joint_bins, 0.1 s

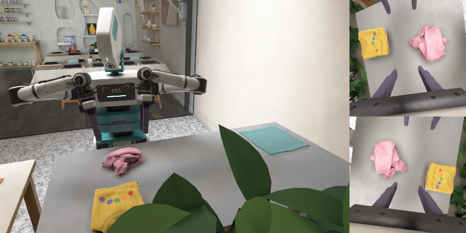R joints 102 36 -78 112 96 -92 -20, 437 -85 994, 22 16 -96, 97 10 24, 70. L joints 102 40 -75 118 95 -98 -6, 421 120 1001, 27 -9 -96, -96 -11 -26, 70. Torso joints 282. Base. Camera 1415 45 1478, -90 20 -38, 22 98 0

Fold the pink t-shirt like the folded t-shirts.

121 137 129 135 131 133 125 139 128 128 128 128 128 128 128 140 128 128 128 128
